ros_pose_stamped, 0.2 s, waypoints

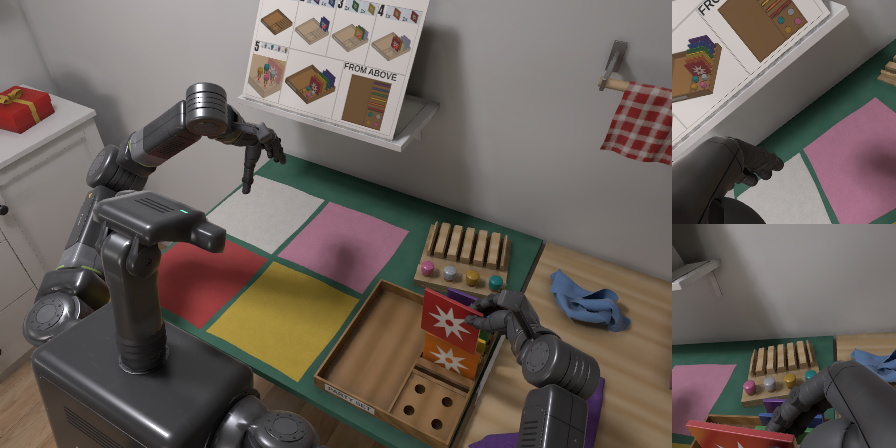R 431 -375 241, 10 73 -67, 99 -13 2, 2, tips 15 38 124, 23 55 125, 7 55 125, -10 42 56, -22 41 51. L 513 116 313, 0 0 -100, -100 0 0, 96, tips 15 12 123, 21 -106 124, 4 -106 125, -13 -107 122, -28 -104 102. Base. Camera -153 -475 956, 63 40 -67, 51 -86 -3
right_pose: {position: {x: 0.4309, y: -0.3749, z: 0.2413}, orientation: {x: -0.684, y: -0.607, z: -0.308, w: 0.262}}
right_gripper: {position: 0.0022}
right_thumb: {thumb_x: 0.0149, thumb_y: 0.0382, thumb_z: 0.1244}
right_index: {index_x: 0.0233, index_y: 0.0555, index_z: 0.1254}
right_middle: {middle_x: 0.0068, middle_y: 0.0553, middle_z: 0.1255}
right_ring: {ring_x: -0.0099, ring_y: 0.0422, ring_z: 0.0562}
right_little: {little_x: -0.0218, little_y: 0.0414, little_z: 0.0510}
left_pose: {position: {x: 0.5134, y: 0.1156, z: 0.3131}, orientation: {x: 0.707, y: -0.707, z: -0.001, w: 0.000}}
left_gripper: {position: 0.0960}
left_thumb: {thumb_x: 0.0151, thumb_y: 0.0120, thumb_z: 0.1231}
left_index: {index_x: 0.0211, index_y: -0.1057, index_z: 0.1242}
left_middle: {middle_x: 0.0040, middle_y: -0.1062, middle_z: 0.1253}
left_ring: {ring_x: -0.0125, ring_y: -0.1069, ring_z: 0.1215}
left_little: {little_x: -0.0281, little_y: -0.1044, little_z: 0.1022}
base: {forward: 0.0000, left: 0.0000, turn_left: 0.000}

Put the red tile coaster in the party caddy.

right_pose: {position: {x: 0.4171, y: -0.3785, z: 0.2270}, orientation: {x: -0.658, y: -0.633, z: -0.301, w: 0.276}}
right_gripper: {position: 0.0003}
right_thumb: {thumb_x: 0.0162, thumb_y: 0.0536, thumb_z: 0.1187}
right_index: {index_x: 0.0219, index_y: 0.0483, index_z: 0.1228}
right_middle: {middle_x: 0.0060, middle_y: 0.0479, middle_z: 0.1222}
right_ring: {ring_x: -0.0101, ring_y: 0.0424, ring_z: 0.0561}
right_little: {little_x: -0.0210, little_y: 0.0406, little_z: 0.0518}
left_pose: {position: {x: 0.5135, y: 0.1158, z: 0.3131}, orientation: {x: 0.707, y: -0.707, z: -0.001, w: 0.000}}
